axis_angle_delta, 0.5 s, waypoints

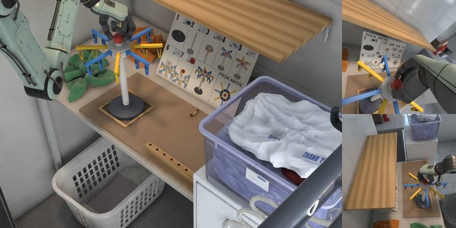R 474 268 360, 0 0 -100, 93 -37 0, 31, tips 19 30 149, 31 80 150, 7 80 150, -13 50 71. Camera 22 -1264 1437, 28 68 -68, 91 -41 -3

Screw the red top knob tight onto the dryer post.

position: 0.0 0.0 0.0; rotation: 0.20 -0.01 -0.98 0.4; gripper: 4.0; thumb: 0.1 -0.4 0.0; index: 0.0 0.4 0.0; middle: 0.0 0.6 0.0; ring: 0.0 -0.1 0.4
